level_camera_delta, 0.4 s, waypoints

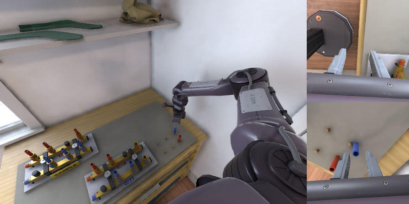R 148 661 521, 0 100 1, 27 -1 96, 30. L -306 580 10, 0 100 0, -54 0 84, 46. Base. Camera 763, 0 67 74, 100 0 0

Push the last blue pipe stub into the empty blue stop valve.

R502541495 L500500500 B500500500
